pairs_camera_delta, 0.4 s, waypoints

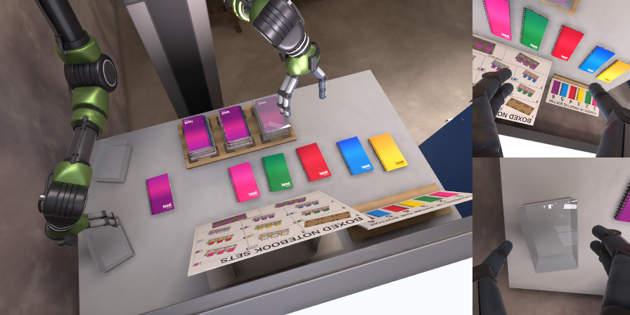R -417 218 784, 8 40 91, 87 -48 14, 111, tips 0 -65 145, 12 63 147, -12 63 146. L 186 -152 734, 18 77 62, 88 -41 25, 107, tips 0 62 145, 12 -62 147, -12 -62 147. Base. Camera 881, -6 -40 -91

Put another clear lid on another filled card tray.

R: position x=+0 y=+2 z=+2 rotation rx=-0.1 ry=-2.0 rz=-2.3 grip=+1 index index_x=+0 index_y=+0 index_z=+0 middle middle_x=+0 middle_y=+0 middle_z=+0 | L: position x=+0 y=+0 z=+0 thumb thumb_x=+0 thumb_y=+0 thumb_z=+0 index index_x=+0 index_y=+0 index_z=+0 middle middle_x=+0 middle_y=+0 middle_z=+0 | base forward=+0 left=+0 turn_left=+0.0
